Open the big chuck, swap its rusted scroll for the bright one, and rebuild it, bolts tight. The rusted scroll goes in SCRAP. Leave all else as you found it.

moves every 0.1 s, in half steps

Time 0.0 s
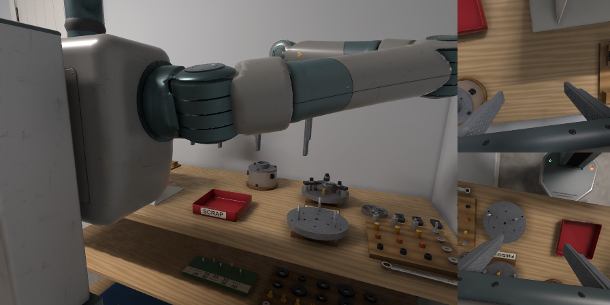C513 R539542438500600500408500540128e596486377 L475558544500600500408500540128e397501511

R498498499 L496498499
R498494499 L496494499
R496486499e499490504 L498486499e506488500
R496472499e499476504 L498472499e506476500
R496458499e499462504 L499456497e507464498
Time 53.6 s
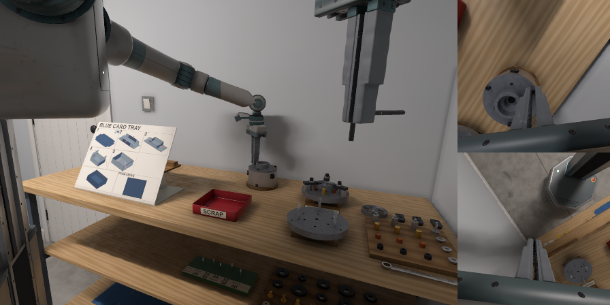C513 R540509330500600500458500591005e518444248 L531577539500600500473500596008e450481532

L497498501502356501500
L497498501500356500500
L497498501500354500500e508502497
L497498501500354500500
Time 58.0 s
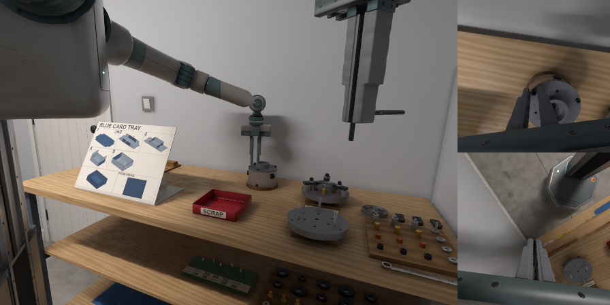C513 R540509330500600500458500591005e518444248 L531577539500600500597500475016e450481532

L498498499500646500500
L498498499500644500500
L498498499500644500500e506500496
L496498499500624500500
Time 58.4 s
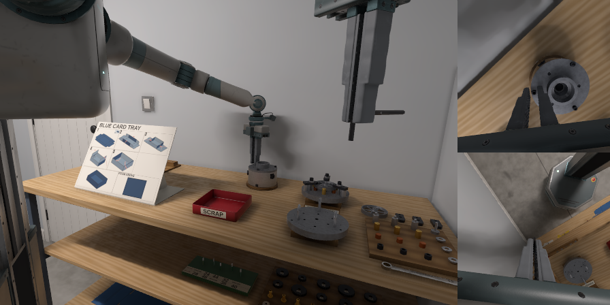C513 R540509330500600500458500591005e518444248 L531577539500600500546500411016e451481532

L498498499500580500500
L498498499500536500484
hold
hold
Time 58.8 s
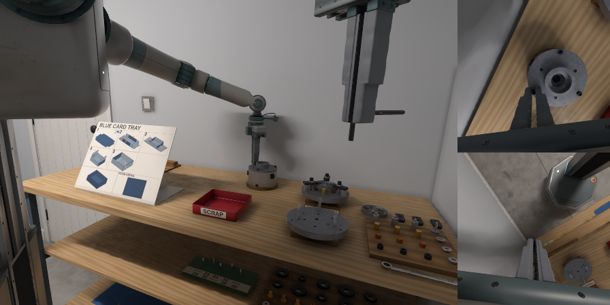C513 R540509330500600500458500591005e518444248 L531577539500600500522500403009e451480532

hold
L497498501500478500500
L497498501500434500500
L497498501500392500500e508500497
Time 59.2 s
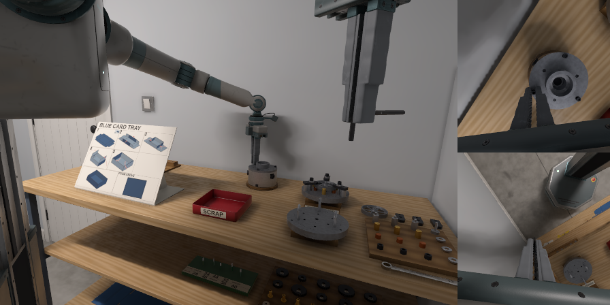C513 R540509330500600500458500591005e518444248 L531577539500600500542500409009e451481532

L497498501500366500500
L497498501500356500500
L497498501500354500500
L497498501502354501500e506500496
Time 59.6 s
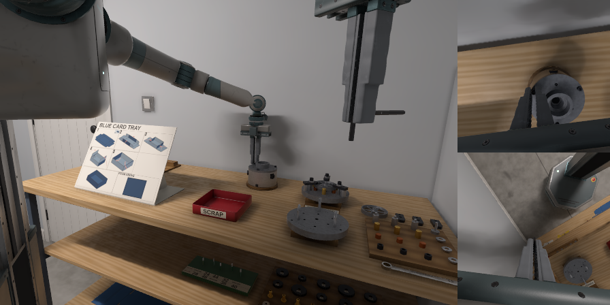C513 R540509330500600500458500591005e518444248 L531577539500600499592500460009e450481532

L497498501502356501500
L497498501502356501500
L497498501500356500500e508502497
L497498501500354500500
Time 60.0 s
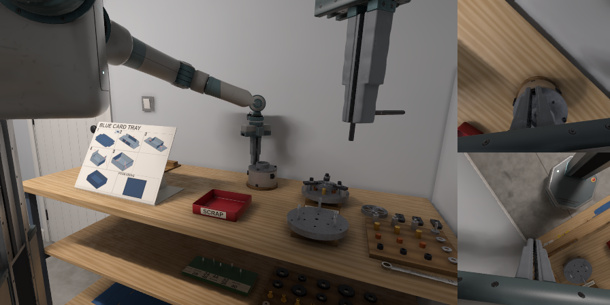C513 R540509330500600500458500591005e518444248 L531577539500600500586500552009e450481532

L497498501500354500500
L497498501500354500500
L497498501500356500500e508502497
L497498501500356500500
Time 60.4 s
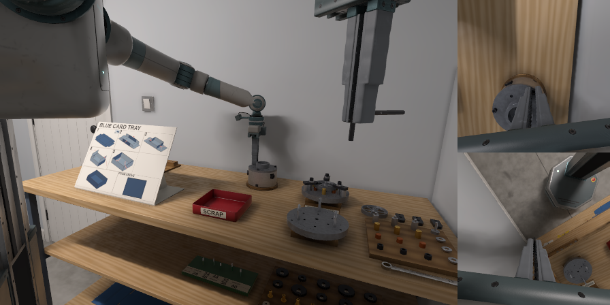C513 R540509330500600500458500591005e518444248 L531577539500600500517500599009e450481532

L497498501499356502500
L497498501499354502500e508502495
L497498501500354500500
L497498501500354500500
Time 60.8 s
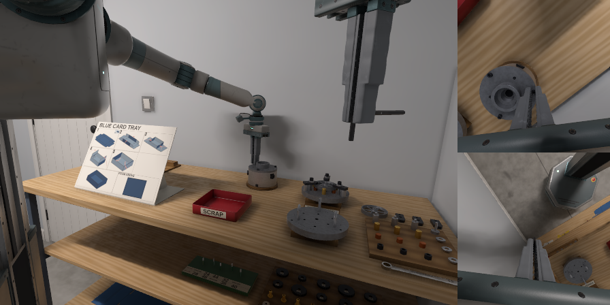C513 R540509330500600500458500591005e518444248 L531577539500600500437500578009e450481532

L497498501500356500500e508502497
L497498501500356500500
L497498501500354500500
L497498501500354500500
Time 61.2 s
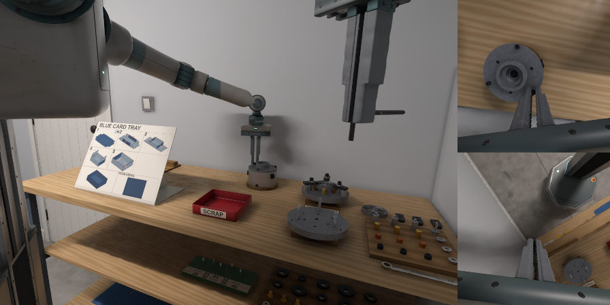C513 R540509330500600500458500591005e518444248 L531577539500600500400500504009e450482532

L497498501500354500500e503502497
L497498501500356500500
L497498501500356500500
L497498501499354502500e508504495
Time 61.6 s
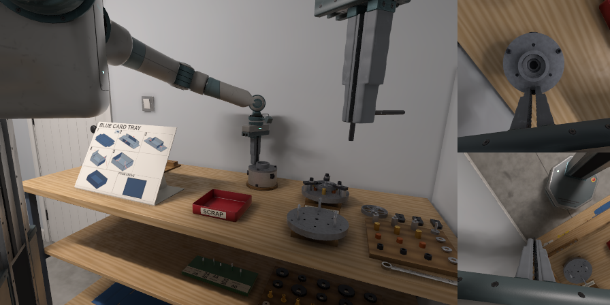C513 R540509330500600500458500591005e518444248 L531577539500600500431500427009e450482532

L497498501499366502500
L497498501500406500500
hold
hold
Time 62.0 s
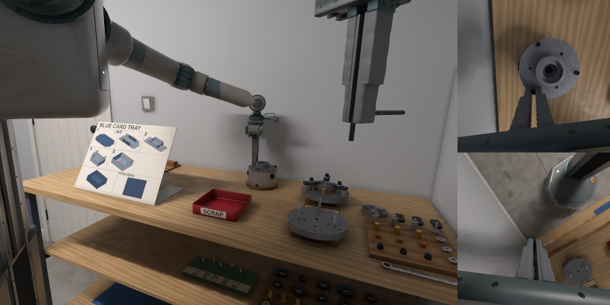C513 R540509330500600500458500591005e518444248 L531577539500600500476500403009e450482532

hold
hold
L497498501502500501510
L497498501502500501507
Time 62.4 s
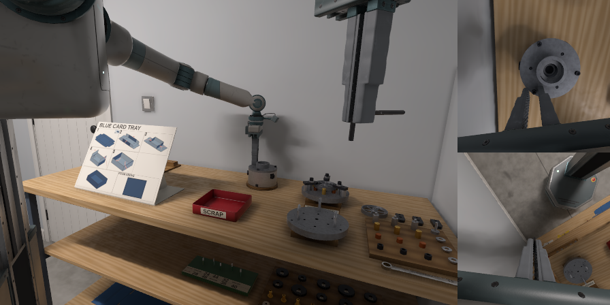C513 R540509330500600500458500591005e518444248 L531577539500600500477500403019e450482532

L498498499500512500500
L498498499500552500500
L498500499500598500500e506498496
L496500499500630500500
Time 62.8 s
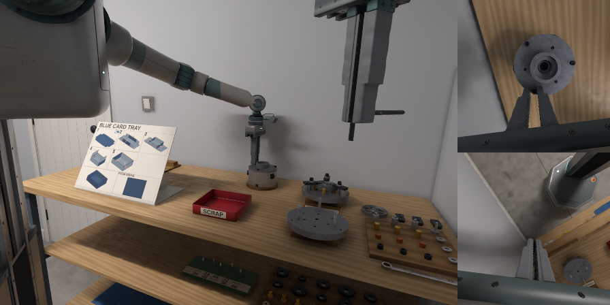C513 R540509330500600500458500591005e518444248 L531577539500600500445500416016e450482532

L499498497500642500500
L499498497500644500500e506498496
L498498499500644500500
L498498499500644500500
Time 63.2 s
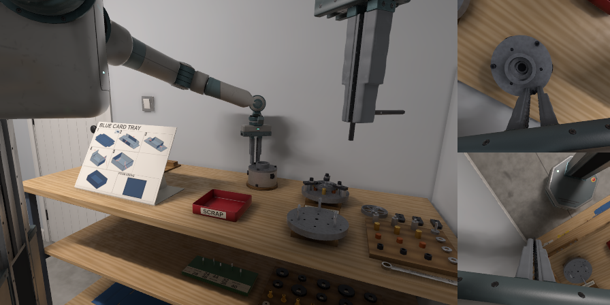C513 R540508330500600500458500591005e518444248 L531577539500600500401500485016e450482532

L498498499498644499500e506502496
L498498499498646499500
L498498499500646500500e508496497
L496496499500646500500
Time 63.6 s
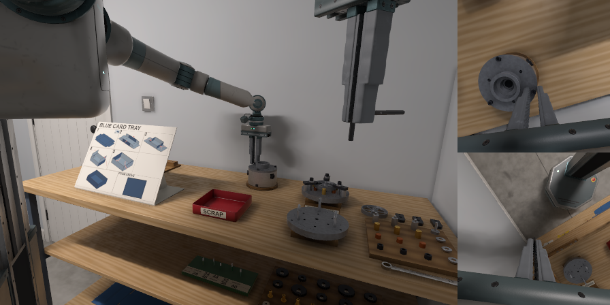C513 R540509330500600500458500591005e518444248 L531577539500600500424500565016e450482532

L496498499500644500500
L496498499500644500500e506500496
L497500501500644500500
L498498499501646498500
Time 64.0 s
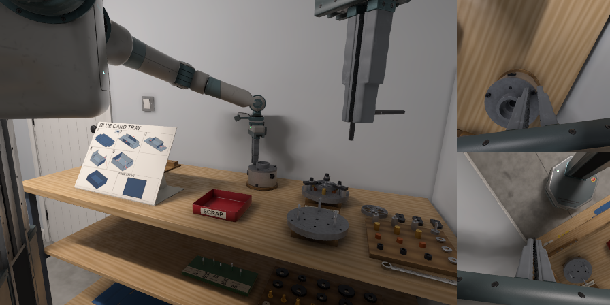C513 R540508330500600500458500591005e518444248 L531577539500600500498500600016e450481532

L498498499501646498500e510500497
L498498499500646500500
L498496499500644500500
L498498499500644500500e510500495
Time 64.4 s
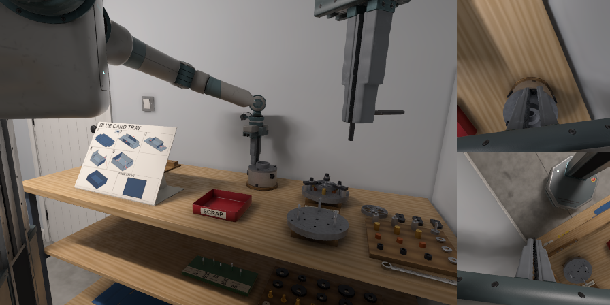C513 R540509330500600500458500591005e518444248 L531577539500600500574500567016e451481532

L496498499501644498500
L498498499501646498500
L498498499501646498500e505498498
L498498499500646500500
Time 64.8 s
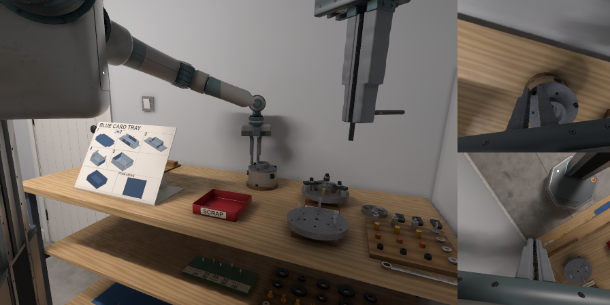C513 R540508330500600500458500591005e518444248 L531577539500600500599500488016e450481532

L498498499500644500500
L498498499500644500500
L498498499500644500500e506500496
L496498500500642500500
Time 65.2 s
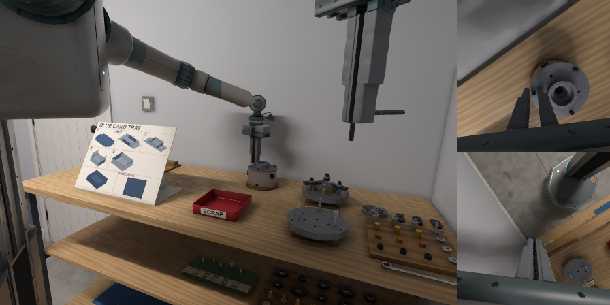C513 R540509330500600500458500591005e518444248 L531577539500600500557500418016e451481532

L498498499500608500500
L498498499500562500484
L498498499
hold
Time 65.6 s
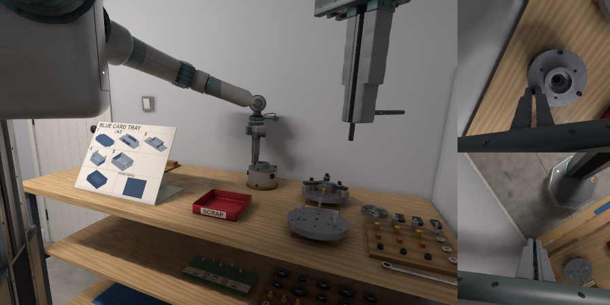C513 R540509330500600500458500591005e518444248 L531577539500600500522500403009e451481532

hold
L497498501500496500500
L497498501500460500500
L497498501500414500500e506500496
L497498501500378500500
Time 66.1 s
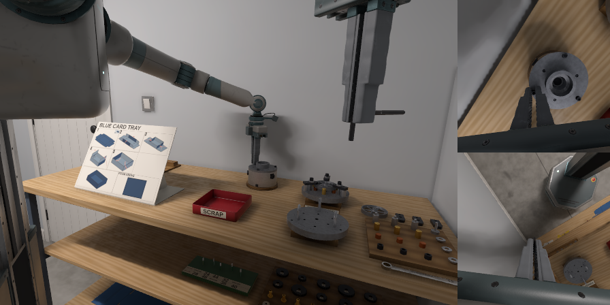C513 R540509330500600500458500591005e518444248 L531577539500600500541500409009e451481532

L497498501500362500500
L497498501500356500500e508500497
L497498501500354500500
L497498501500354500500
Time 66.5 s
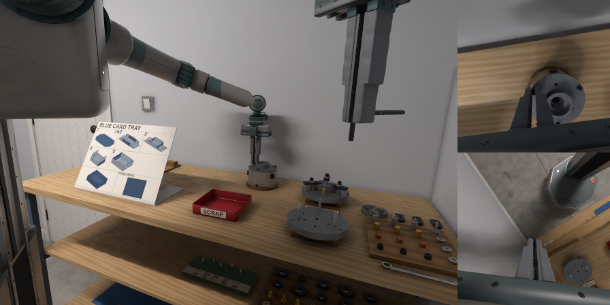C513 R540509330500600500458500591005e518444248 L531577539500600500595500468009e451480532

L497498501502356501500
L497498501502356501500e506502496
L497498501502356501500
L497498501500354500500
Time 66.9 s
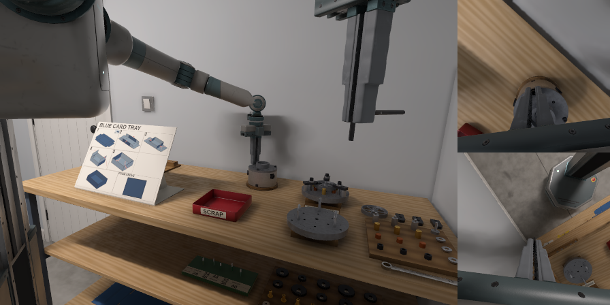C513 R540508330500600500458500591005e518444248 L531577539500600500587500550009e450481532

L497498501500354500500e503502497
L497498501500354500500
L497498501500356500500
L497498501500356500500e508502497
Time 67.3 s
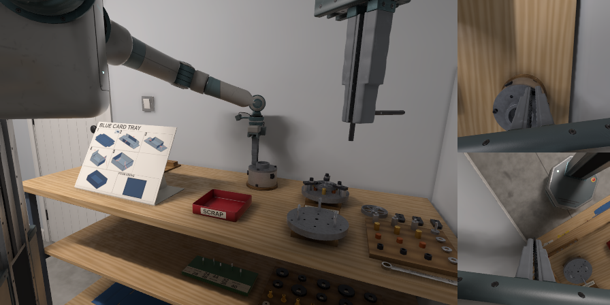C513 R540509330500600500458500591005e518444248 L531577539500600500519500598009e450481532

L497498501500356500500
L497498501500354500500
L497498501500354500500e508502497
L497498501500354500500
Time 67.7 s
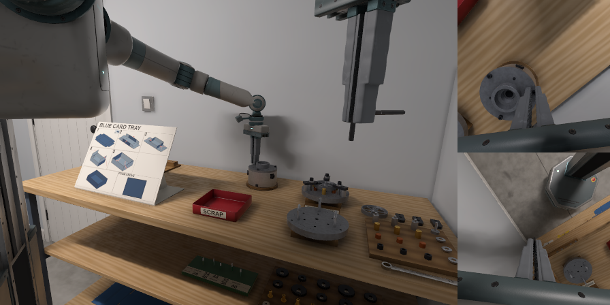C513 R540509330500600500458500591005e518444248 L531577539500600500439500579009e450481532

L497498501500356500500
L497498501500356500500e506506496
L497498501500356500500
L497498501500354500500e508500497
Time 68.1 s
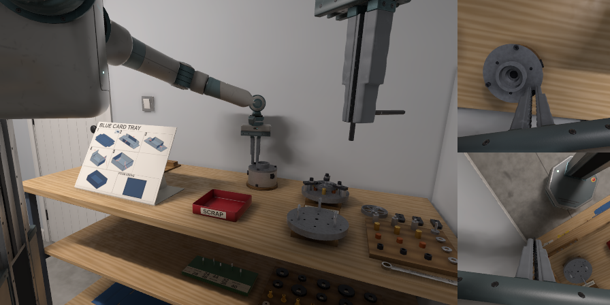C513 R540508330500600500458500591005e518444248 L531577539500600500400500506009e450482532

L497498501500354500500
L497498501500354500500
L497498501500356500500
L497498501500356500500e506502496
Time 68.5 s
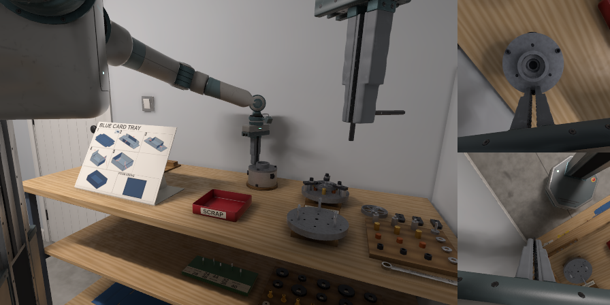C513 R540509330500600500458500591005e518444248 L531577539500600500430500429009e450482532

L497498501500380500500
L497498501500424500500
hold
hold
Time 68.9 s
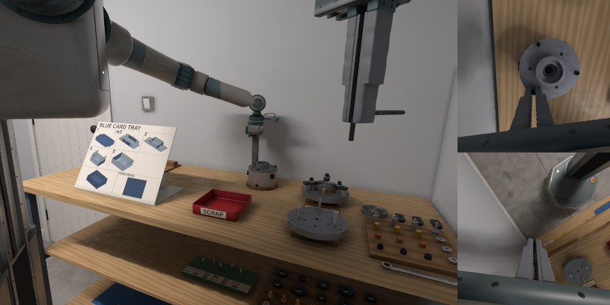C513 R540509330500600500458500591005e518444248 L531577539500600500476500403009e450482532

hold
hold
L497498501500502500510
L497498501500502500507
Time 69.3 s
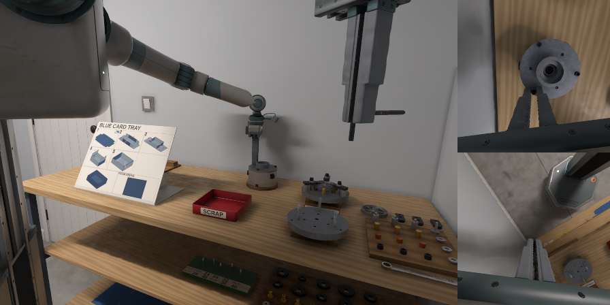C513 R540509330500600500458500591005e518444248 L531577539500600500477500403019e450482532

hold
hold
L496498499500526500500
L496498499500570500500
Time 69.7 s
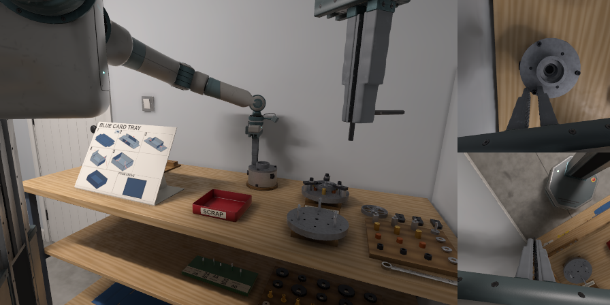C513 R540509330500600499458500591005e518444248 L531577539500600500474500403016e450482532

L496500499500612500500e506502496
L498500499500636500500
L498500499500644500500e510496495
L498498499500644500500
